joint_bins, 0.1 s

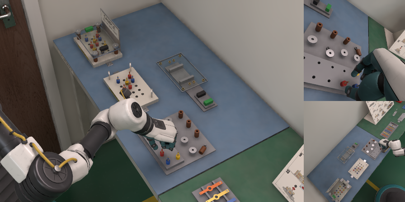R joints -27 58 104 15 -55 74, 346 -532 72, 0 1 -100, 73 -69 0, 11, tips 15 28 125, 15 65 125, 6 44 74, -10 40 66, -21 39 59. Torso joints 447. Base. Camera -352 -929 1145, 58 36 -74, 52 -85 -1

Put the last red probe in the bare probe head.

130 125 126 127 128 125 29 128 128 128 128 128 128 128 128 128 128 128 128 128 128 128 128 128 128 128
